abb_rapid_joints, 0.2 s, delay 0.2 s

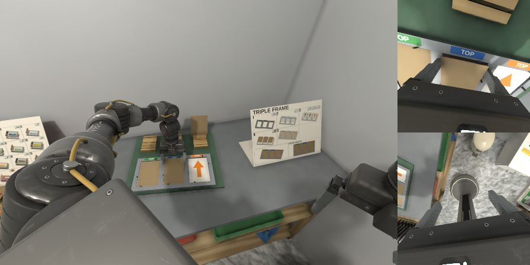R joints 148 5 -126 125 -35 33 -152, 379 -73 409, 0 0 -100, 0 -100 0, 110. L joints 56 59 -74 67 -75 -4 -38, 453 536 34, -9 -10 -99, 74 -68 0, 99. Torso joints 878. Head 42 41. Camera 112 57 732, 56 50 -66, 67 -74 0
T_ROB_R: MoveAbsJ [147.9,5.2,-126.1,125.0,-34.5,33.2,-152.5], vmax, fine, tool0;
T_ROB_R: g_MoveTo 110.0;
T_ROB_L: MoveAbsJ [56.1,58.8,-73.9,67.3,-75.5,-4.4,-37.7], vmax, fine, tool0;
T_ROB_L: g_MoveTo 99.0;
Set_torso [878.1];
Set_head [41.9,41.2];

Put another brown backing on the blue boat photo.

T_ROB_R: MoveAbsJ [148.0,5.2,-126.1,125.1,-34.5,33.2,-152.4], vmax, fine, tool0;
T_ROB_L: MoveAbsJ [56.0,58.9,-73.9,67.5,-75.4,-4.4,-37.7], vmax, fine, tool0;
T_ROB_L: g_MoveTo 110.0;
